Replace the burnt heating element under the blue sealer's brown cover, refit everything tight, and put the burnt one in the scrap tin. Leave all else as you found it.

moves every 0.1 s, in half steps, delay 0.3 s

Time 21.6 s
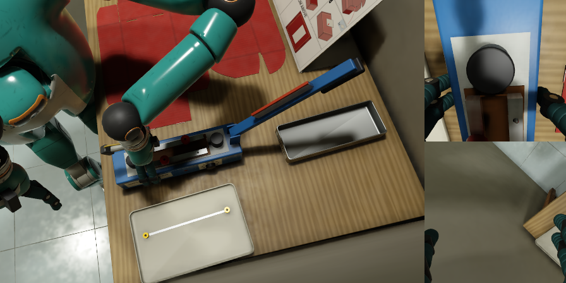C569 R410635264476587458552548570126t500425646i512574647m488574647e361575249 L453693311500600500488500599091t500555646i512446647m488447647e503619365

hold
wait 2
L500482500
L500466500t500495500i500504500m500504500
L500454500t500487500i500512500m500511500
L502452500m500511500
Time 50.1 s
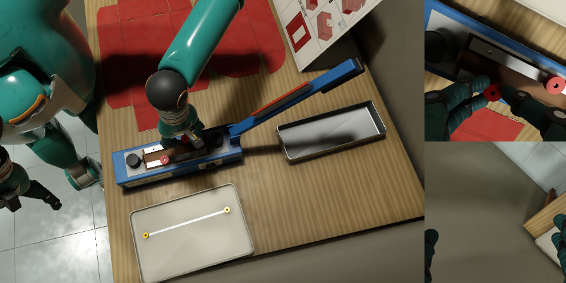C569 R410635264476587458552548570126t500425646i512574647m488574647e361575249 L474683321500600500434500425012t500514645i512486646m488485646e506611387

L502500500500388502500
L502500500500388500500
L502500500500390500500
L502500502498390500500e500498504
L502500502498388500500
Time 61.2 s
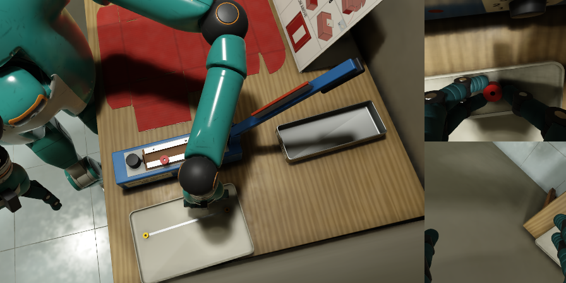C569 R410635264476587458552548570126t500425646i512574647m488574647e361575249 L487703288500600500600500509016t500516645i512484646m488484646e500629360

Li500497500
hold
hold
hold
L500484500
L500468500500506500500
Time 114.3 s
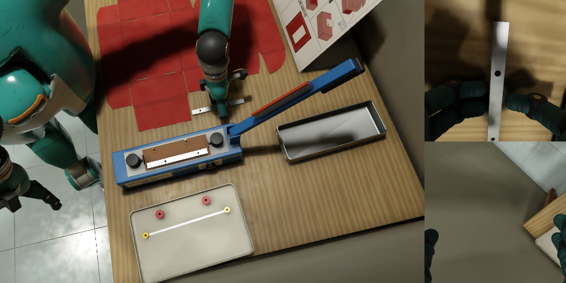C569 R410635264476587458552548570126t500425646i512574647m488574647e361575249 L495707354503599488524488404018t500518629i512483631m488484631e496608423

L498430500504500502500
L498414498506500502500
L496406492506500502500
L485418473508500504500
L469436449508500504500
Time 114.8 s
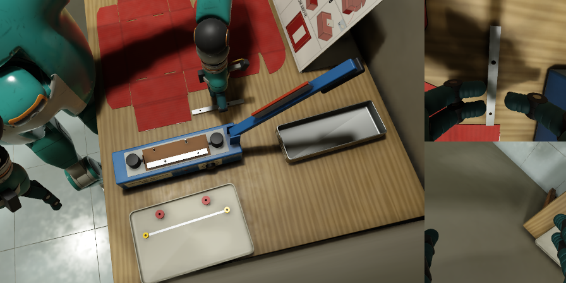C569 R410635264476587458552548570126t500425646i512574647m488574647e361575249 L495694354503599490524490403018t500518629i512483631m488484631e495599424

Re500500500 L458466430508500504500e546594450
L454488416508500502500
L451500410508500502500
L450502412506500502500
L452500416506500502500
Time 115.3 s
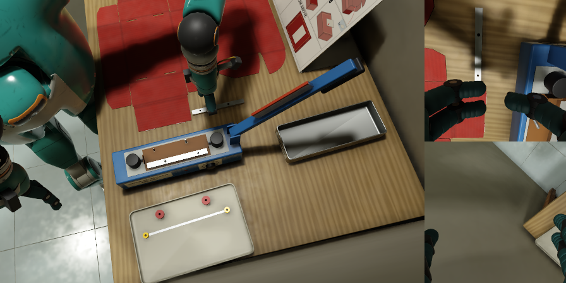C569 R410635264476587458552548570126t500425646i512574647m488574647e361575249 L488677342500600497524497403018t500518629i512483631m488484631e498602419

L454500422506500502500
L460502430506500502500
L465506440506500502500
L472514453
L480522467502500500500
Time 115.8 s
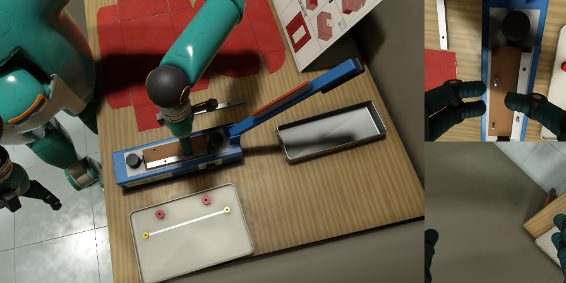C569 R410635264476587458552548570126t500425646i512574647m488574647e361575249 L475677320499600504524504403018t500518629i512483631m488484631e505625388

L489524483502500502500
L498522494
L500514500
hold
hold
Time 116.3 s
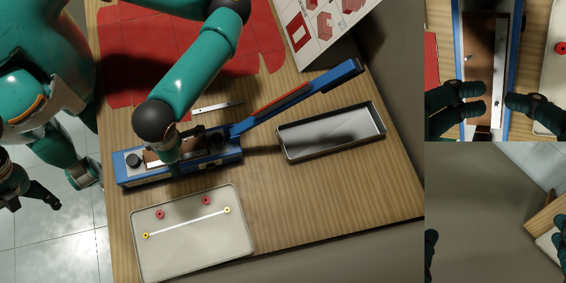C569 R410635264476587458552548570126t500425646i512574647m488574647e361575249 L469682310498600507524508403018t500518629i512483631m488484631e502632373

hold
L502512502
L504524502502498498500
L502528500
L500524498500500500500
L500516500
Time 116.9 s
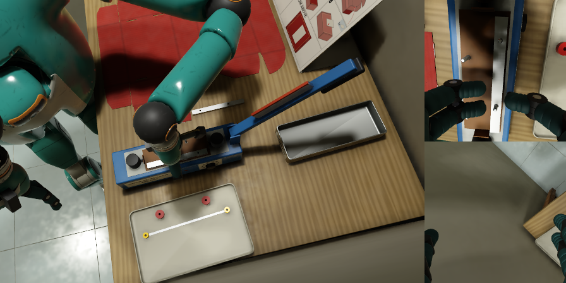C569 R410635264476587458552548570126t500425646i512574647m488574647e361575249 L469684310498600507524507403018t500518629i512483631m488484631e502633373

L502510500
L500506500
hold
hold
Lt500495500i500505500m500505500
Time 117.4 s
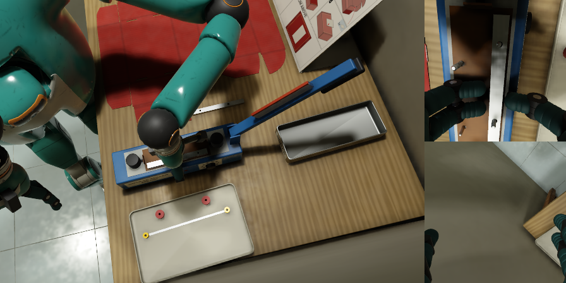C569 R410635264476587458552548570126t500425646i512574647m488574647e361575249 L469689310498600508524508403018t500518629i512483631m488484631e502636373

Lt500494500
Li500506500m500506500
Lt500501500i500506500m500501500
L500500502t500499499i500502499m500502499
Lt500496497i500503497m500504497
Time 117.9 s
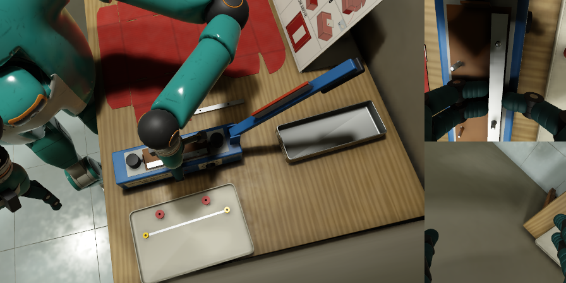C569 R410635264476587458552548570126t500425646i512574647m488574647e361575249 L469690310498600508524508403011t500515630i512487631m488487632e502636373

Lt500492495i500505496m500506496
Lt500491495
Lt500491495i500506497m500507497
hold
hold
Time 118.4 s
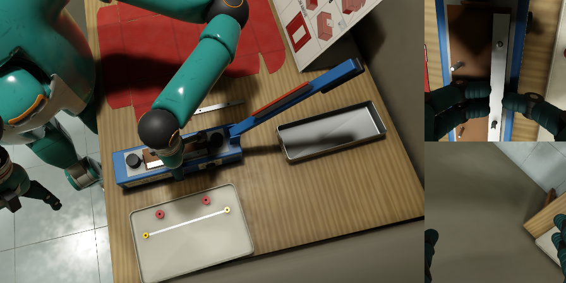C569 R410635264476587458552548570126t500425646i512574647m488574647e361575249 L469690310498600508524508403010t500515629i512488630m488488630e502636374

L500498500
L500494500
L500490500
L500486500
L500482500
L500480500
L500480500
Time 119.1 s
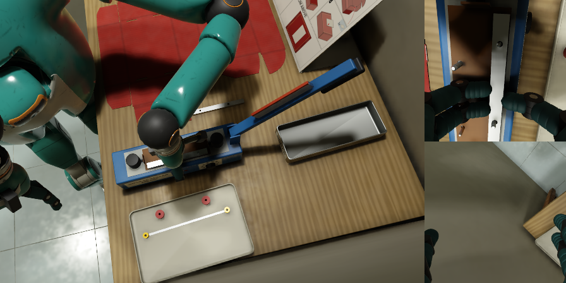C569 R410635264476587458552548570126t500425646i512574647m488574647e361575249 L469689310498600508524508403009t500515630i512489630m488489631e502635373

L500482502
L501480512
L501478524
L502484544
L503494560
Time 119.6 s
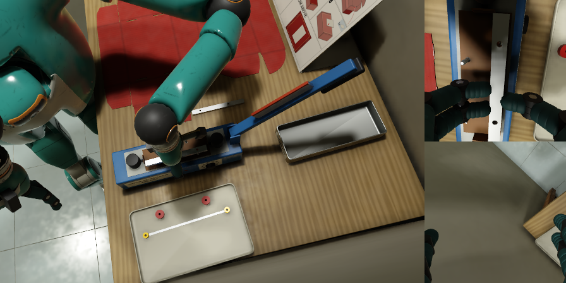C569 R410635264476587458552548570126t500425646i512574647m488574647e361575249 L469684311498600508524508403008t500514629i512489630m488489631e502633373

L506498572
L506500580
L508500584
L512500581
L524500579
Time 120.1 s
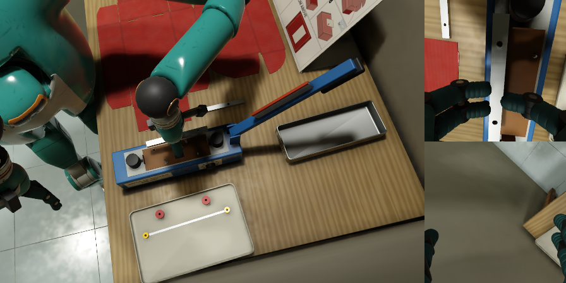C569 R410635264476587458552548570126t500425646i512574647m488574647e361575249 L471680326498600508525508403008t500514629i512489630m488489631e504627390

L536500574
L544500570
L549500566
L553498565
L555500565
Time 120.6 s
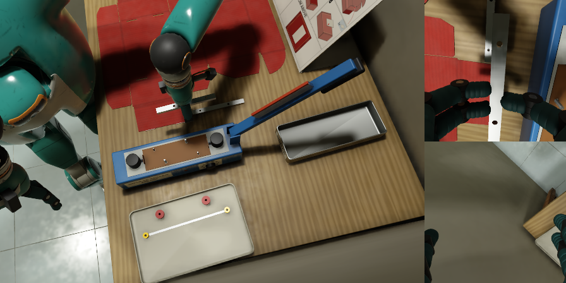C569 R410635264476587458552548570126t500425646i512574647m488574647e361575249 L477681347498600508525508403008t500514629i512489630m488489631e500609415

L555506561
L551518558
L538542544
L525564529
L513574513
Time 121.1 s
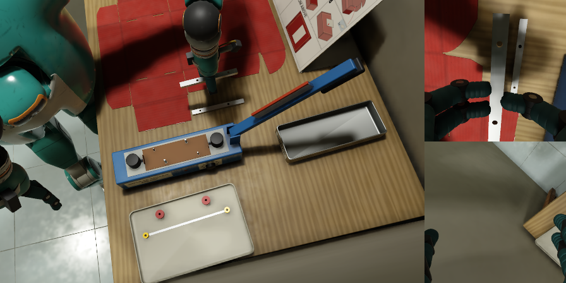C569 R410635264476587458552548570126t500425646i512574647m488574647e361575249 L492682364498600508525508403008t500514629i512489630m488489631e489585425

L504574504
L500564498
L498552500
L500538500
L500526500
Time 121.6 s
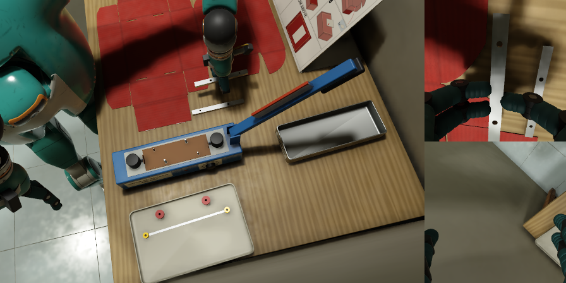C569 R410635264476587458552548570126t500425646i512574647m488574647e361575249 L496697370498600508525508403008t500514629i512489630m488489631e493594425

L500518500
L500510500t500493496i500505498m500506497
L500506500t500498499i500502499m500502499
L500502500t500501500i500499500m500499500
Lt500503500i500498500m500498500
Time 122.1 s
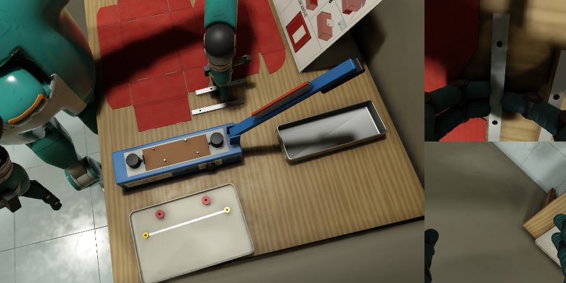C569 R410635264476587458552548570126t500425646i512574647m488574647e361575249 L496708370498600508525508403008t500514629i512489630m488489631e495604425

Lt500504501i500497500m500497500
Lt500504501i500497500m500497500
Lt500504501
hold
Lt500503501
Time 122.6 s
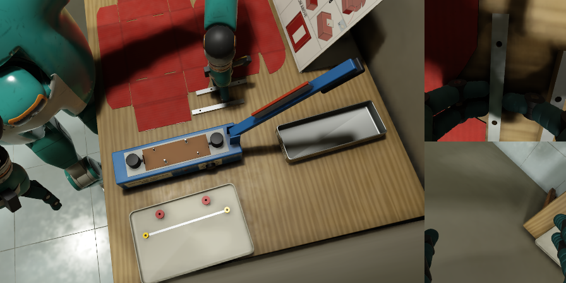C569 R410635264476587458552548570126t500425646i512574647m488574647e361575249 L496708370498600508525508403013t500516628i512486631m488486631e495604425

Lt500503501
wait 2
L500486500t500502502
L500468500
L500454500t500499501i500499500m500499500
L500448500t500498500
L500452500
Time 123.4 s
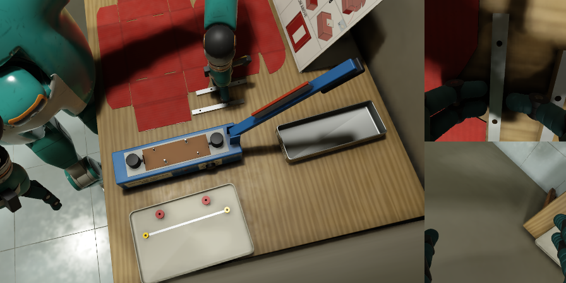C569 R410635264476587458552548570126t500425646i512574647m488574647e361575249 L496706370498600508525508403019t500520630i512484631m488484631e495601425

L500460500
L500476498
hold
hold
hold
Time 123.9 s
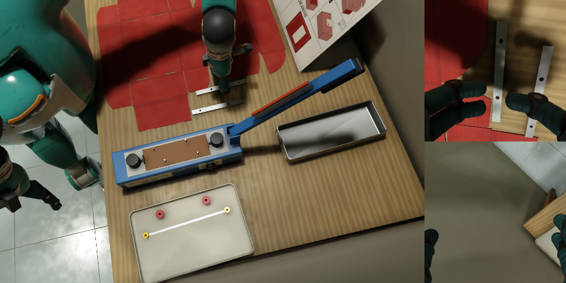C569 R410635264476587458552548570126t500425646i512574647m488574647e361575249 L496694370498600508525508403019t500519630i512483631m488483631e492590425

Lt500503502i500496502m500496502
Lt500522510i500477511m500477511
Lt500554510i500445512m500445512
Lt500572496i500427498m500427498
Lt500560485i500439485m500438485
hold
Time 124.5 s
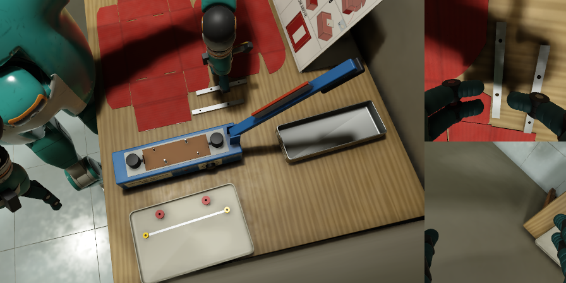C569 R410635264476587458552548570126t500425646i512574647m488574647e361575249 L496694369498600508525508403045t500531637i512470639m488470639e492591425

Li500486491
hold
hold
L500482500t500492507i500511506m500509505
L498462500500496500500t500488510i500514508m500513508
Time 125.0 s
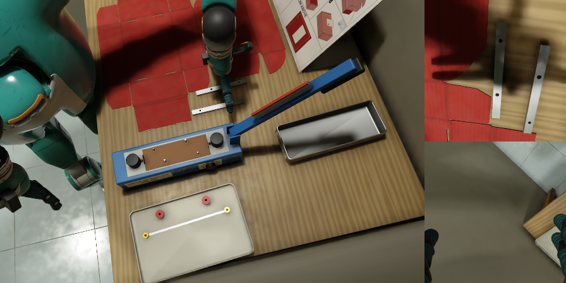C569 R410635264476587458552548570126t500425646i512574647m488574647e361575249 L496694369498600508525508403126t500601626i512398629m488398629e492591425

L496440494498470498500t500488510i500511506m500513508
L491430482496442498500t500488509i500511507m500512508
L478442453496424498500t500488508i500512508m500513508
L462464428496416500500t500488508i500511508m500512508
L458484416496414498500t500489505i500511506m500511506
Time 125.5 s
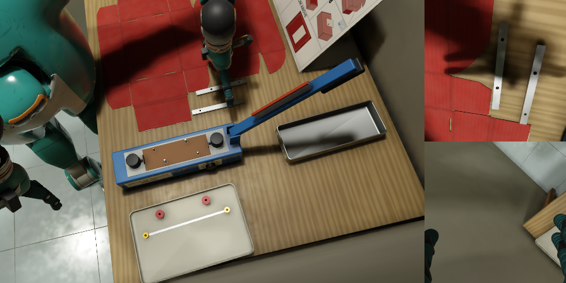C569 R410635264476587458552548570126t500425646i512574647m488574647e361575249 L496684368498600506539507408126t500590636i512410636m488411637e487580425

L460494412498416496500t500490503i500512504m500511504e559618469
L457500410498416496500t500492501i500512502m500511502
L455500408498414496500t500496501i500507501m500506501
L456500412498414496500t500498500i500503500m500503500
L458502414498418498500t500501500i500502500m500502500
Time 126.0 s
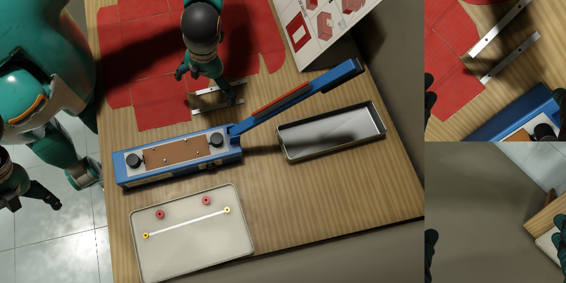C569 R410635264476587458552548570126t500425646i512574647m488574647e361575249 L486677348498600502592503461126t500572645i512428646m488428646e499604417

L462502424500444498500t500498502i500507501m500507501
L467500434500476498500t500499500i500499500m500500499
L471500443500494500500i500498500m500498500
L476502451t500499499
L482504463m500498500
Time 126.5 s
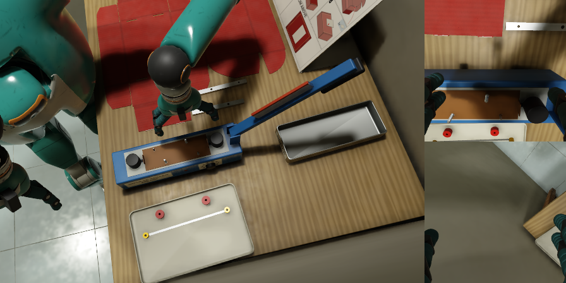C569 R410635264476587458552548570126t500425646i512574647m488574647e361575249 L474677326500600500597499524116t500569647i512437647m488437647e505626391

L489506475
L493506486
hold
hold
hold
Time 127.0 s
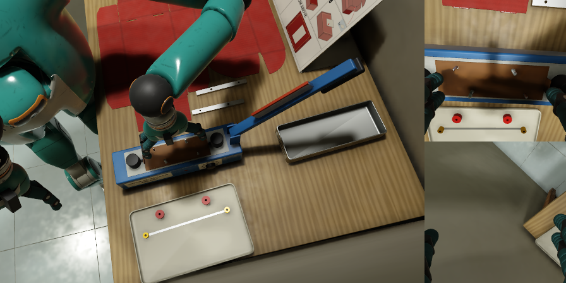C569 R410635264476587458552548570126t500425646i512574647m488574647e361575249 L469678316500600501597499525117t500568646i512434647m488433647e504630381

L498502500
L498508498498500500500
L496510498
L496510498
L498512500
L500512500
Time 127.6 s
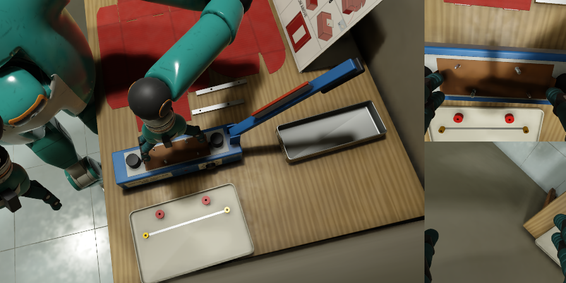C569 R410635264476587458552548570126t500425646i512574647m488574647e361575249 L469679315500600500597500525117t500568646i512434647m488433647e504631380

L500512500
L500512500
L500512500
L500510500
L500510500
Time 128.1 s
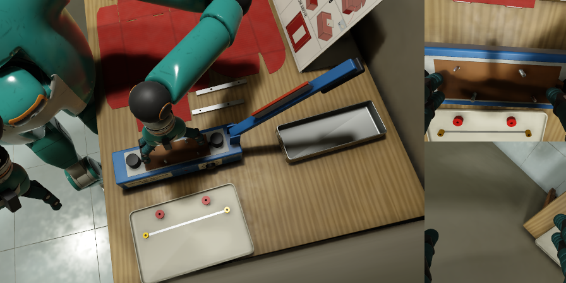C569 R410635264476587458552548570126t500425646i512574647m488574647e361575249 L468682315500600500597500525117t500568646i512434647m488433647e503633380

L500512500
L500512500
L502510500
L500500500t500502500i500498500m500498500
Lt500510499i500490499m500490499
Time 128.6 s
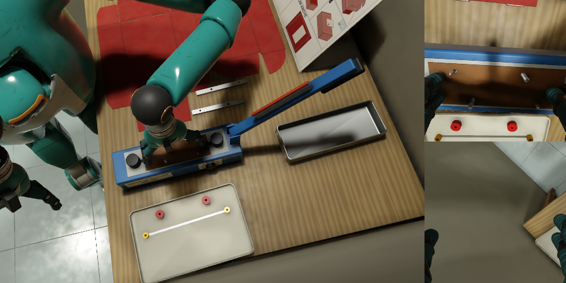C569 R410635264476587458552548570126t500425646i512574647m488574647e361575249 L468685315500600500597500525117t500568646i512434647m488433647e503634381

Lt500510498i500489498
Lt500506499i500494499m500495499
Lt500505498i500494498m500495498
Lt500506497m500494497
Lt500507497i500493497m500493497
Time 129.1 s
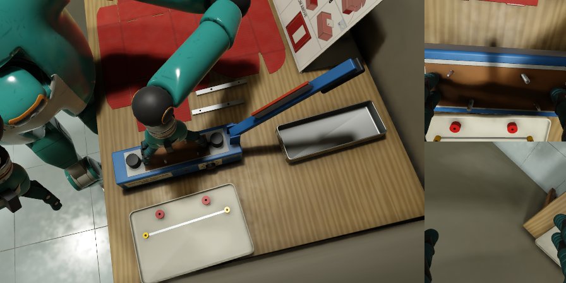C569 R410635264476587458552548570126t500425646i512574647m488574647e361575249 L468686315500600499597500525126t500573646i512428647m488428647e503634381

Lt500507497i500492497
Lt500508496i500491496m500492496
Lt500509496i500490496m500491496
Lm500490495
Lt500510495i500489495m500489495
Lt500511495i500488494
Lt500512494i500487494m500488495
Li500487494m500487495
Lt500511495i500486493m500487494
L498496500i500486493m500486493
L498492500t500510496i500485493
L498486498i500484493m500485493
L498480498t500510496i500484492m500485493
L498476498t500510496i500484492m500485493
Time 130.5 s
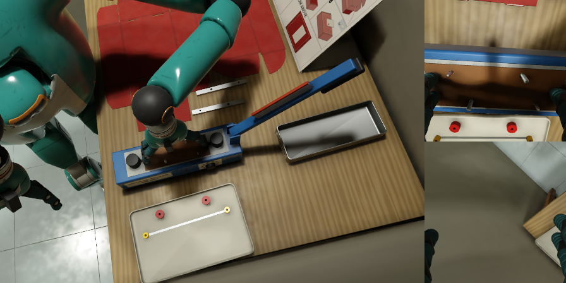C569 R410635264476587458552548570126t500425646i512574647m488574647e361575249 L468685315500600500597500525126t500572646i512428647m488427647e503634381

L496474500i500484492m500485493
L497474510t500510496i500484492m500485493
L497476522i500484492m500485493
L502486542m500487493
L505494560t500514494
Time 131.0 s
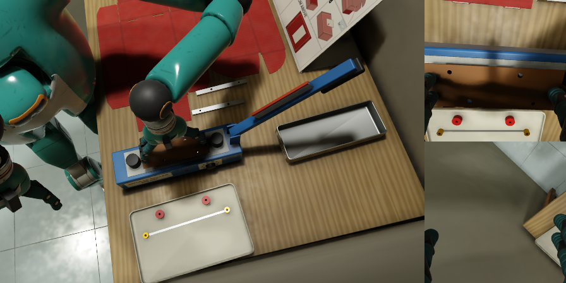C569 R410635264476587458552548570126t500425646i512574647m488574647e361575249 L468679316500600499597500524126t500568647i512424645m488424646e504631381

L508498574t500515494i500488493
L510500582m500489494
L526500581t500516494i500489494m500490495
L546500572t500517493i500490495
L565500557m500491495
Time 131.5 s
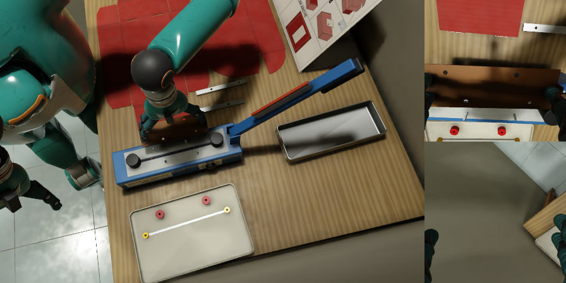C569 R410635264476587458552548570126t500425646i512574647m488574647e361575249 L469677330500600499597500525126t500567648i512422645m488422645e504626393

L580500538t500517493i500490495m500491495
L588500530500502500500t500517493i500490495
L587500526t500517493
L587498526500500500500t500517492i500490495m500491495
L587500528t500517492
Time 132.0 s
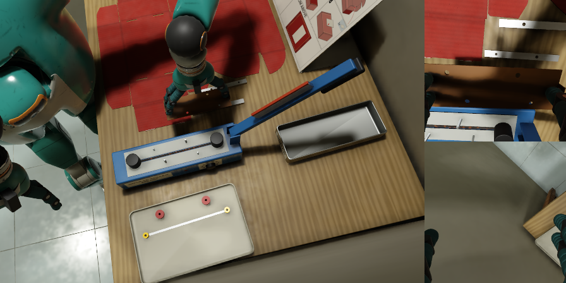C569 R410635264476587458552548570126t500425646i512574647m488574647e361575249 L488677346500600499597500524126t500568647i512423645m488423645e498604419

L587500528
L587500528t500517493
L585500528m500489495
L585500528t500516493
L587502528t500515494i500488494
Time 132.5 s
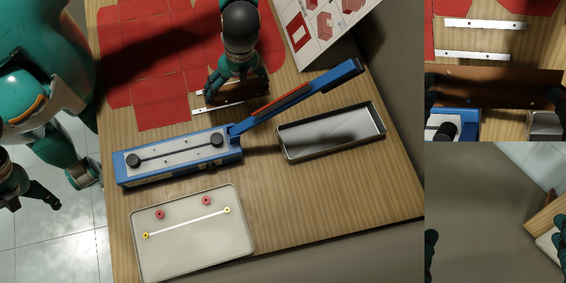C569 R410635264476587458552548570126t500425646i512574647m488574647e361575249 L512677353499600499597501524126t500570646i512425646m488425645e494596423

L585508526
L571532522
L553558515
L530574508i500487494m500488495
L510576501
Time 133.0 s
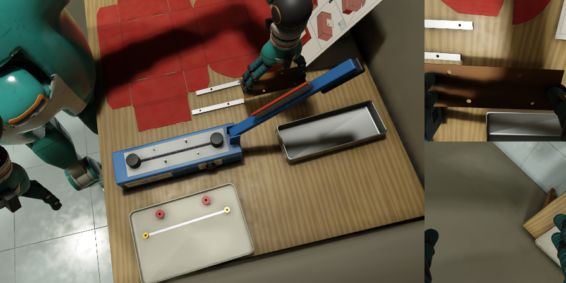C569 R410635264476587458552548570126t500425646i512574647m488574647e361575249 L534680360499600499597501524126t500570646i512425646m488425646e496602422

L500568500t500515494
L500556500
L500544500
L498532500
L500518500500500500500t500516493i500488493m500489494
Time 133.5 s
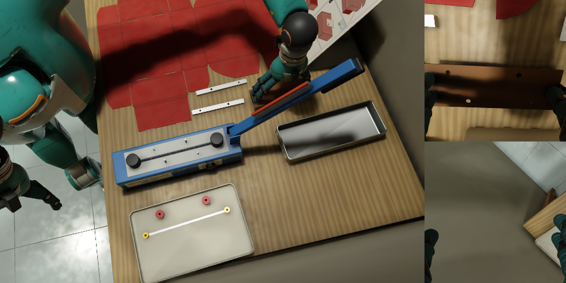C569 R410635264476587458552548570126t500425646i512574647m488574647e361575249 L538698361500600499597501524126t500569647i512424646m488424646e498613420

L500512500
Lt500517493
L500504500
Lt500516493
Lt500510496i500496498m500495497
